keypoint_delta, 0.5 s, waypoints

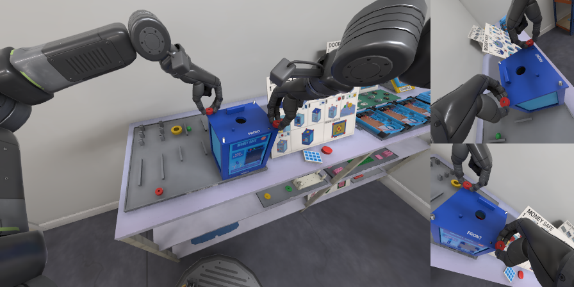R 161 249 307, 2 100 0, -18 0 98, 16, tips 14 32 124, 24 62 125, 6 62 124, -9 40 57, -21 40 52. L -28 251 381, 1 100 1, -86 1 -50, 16, tips 14 -31 124, 24 -63 125, 6 -62 125, -10 -41 57, -21 -41 52. Base. Head 12 38. Camera 471, -2 73 68, 100 3 0

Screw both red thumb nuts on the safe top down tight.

R500500501476500524523499479t503515496i498492498m500494498r499503499l500502499 L498501502516500528488500468t503481494i498509497m500507497r499499499l500499499 B500500500
